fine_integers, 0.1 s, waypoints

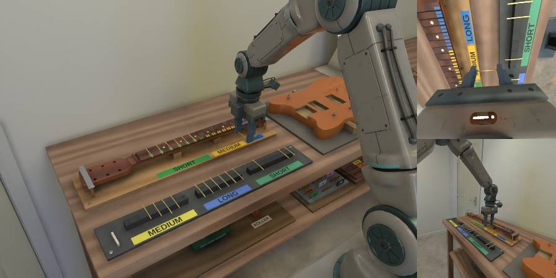R 571 -74 77, 1 -1 -100, -100 0 -1, 46. Base. Camera -46 468 650, 67 -45 -59, -54 -84 3
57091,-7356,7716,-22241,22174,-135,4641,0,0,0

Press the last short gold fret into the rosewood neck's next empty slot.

62024,-2381,8383,-22096,22263,-23,3639,72,0,6
